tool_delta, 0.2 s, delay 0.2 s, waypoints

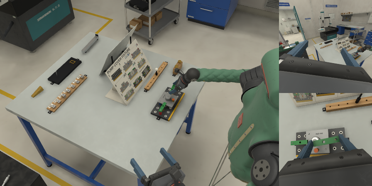R 196 1366 1290, -55 81 22, 37 1 93, 85. L 10 798 441, -53 7 85, 82 30 49, 110. Base. Camera 1491, -2 74 67, 100 3 0

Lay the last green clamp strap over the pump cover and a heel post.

R487539525491500511490 L500500500 B500500500
